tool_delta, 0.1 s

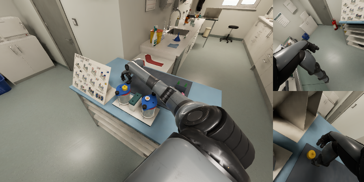R -87 554 684, 0 100 0, -79 0 61, 53, tips 17 11 124, 27 81 125, 6 81 124, -13 40 67. L -577 226 -126, 0 100 0, 62 0 -79, 96, tips 17 13 122, 29 -106 123, 6 -107 125, -18 -107 121. Base. Head -38 45. Camera 629, 0 71 71, 100 0 0

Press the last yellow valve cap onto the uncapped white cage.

R500500499500500500501t500500500i500500500m500500500r500500499 L500500500 B500500500 E500500
